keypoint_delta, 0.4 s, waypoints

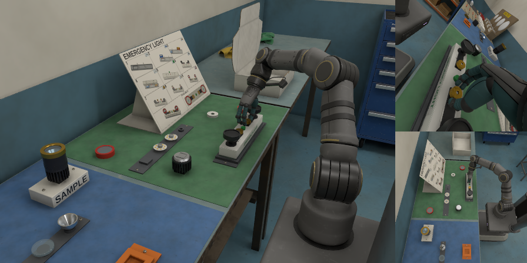R 172 516 1055, 0 100 1, -69 0 -72, 28, tips 13 17 104, 20 58 105, 5 59 105. Base. Camera 1357, 1 47 88, 100 -1 0

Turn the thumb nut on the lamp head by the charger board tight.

R500500501480501499522501497t500504500i500494500m500494500 B500500500
